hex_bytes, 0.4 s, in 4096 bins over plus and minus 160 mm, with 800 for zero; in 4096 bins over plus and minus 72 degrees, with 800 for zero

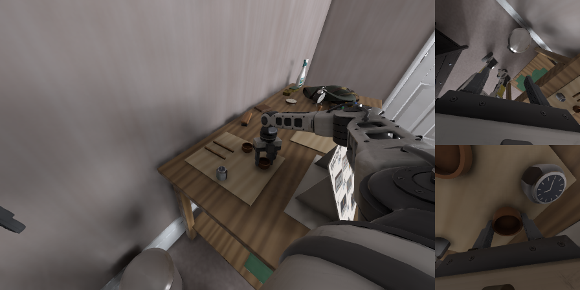R 215 504 514, 1 98 -17, 99 1 11, 57. L -311 232 64, 0 100 0, 24 0 97, 75. Base. Head -36 38. Camera 1318, 0 61 79, 100 0 0

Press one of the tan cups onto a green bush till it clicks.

7597706E47FD8077F6930800800800800800800511800800800800800
